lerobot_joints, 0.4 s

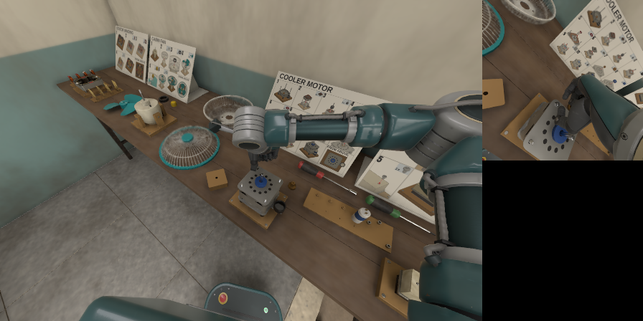R joints 100 20 -100 113 68 -93 106, 474 30 137, -13 -5 -99, 96 -25 -12, 7, tips 17 32 106, 18 64 108, 6 44 73, -10 40 64, -22 40 57. Torso joints 643. Base. Camera 130 14 560, 63 13 -76, 20 -98 0
{"j1.pos": 100.0, "j2.pos": 20.2, "j3.pos": -100.0, "j4.pos": 113.2, "j5.pos": 68.0, "j6.pos": -93.2, "j7.pos": 106.1, "grip.pos": 8, "thumb_x.pos": 17.3, "thumb_y.pos": 31.5, "thumb_z.pos": 106.0, "index_x.pos": 17.7, "index_y.pos": 63.8, "index_z.pos": 107.9, "middle_x.pos": 6.1, "middle_y.pos": 43.7, "middle_z.pos": 73.0, "ring_x.pos": -9.8, "ring_y.pos": 39.8, "ring_z.pos": 64.1, "little_x.pos": -21.6, "little_y.pos": 39.8, "little_z.pos": 57.1, "t1.pos": 642.5, "forward.pos": 0.0, "left.pos": 0.0, "turn_left.pos": 0.0}

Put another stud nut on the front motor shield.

{"j1.pos": 104.6, "j2.pos": 20.6, "j3.pos": -96.7, "j4.pos": 112.5, "j5.pos": 73.6, "j6.pos": -95.4, "j7.pos": 103.5, "grip.pos": 8, "thumb_x.pos": 17.4, "thumb_y.pos": 30.5, "thumb_z.pos": 106.0, "index_x.pos": 17.7, "index_y.pos": 62.8, "index_z.pos": 107.9, "middle_x.pos": 6.1, "middle_y.pos": 43.9, "middle_z.pos": 73.3, "ring_x.pos": -9.9, "ring_y.pos": 40.3, "ring_z.pos": 65.5, "little_x.pos": -21.7, "little_y.pos": 39.8, "little_z.pos": 58.6, "t1.pos": 642.1, "forward.pos": 0.1, "left.pos": 0.1, "turn_left.pos": 0.0}
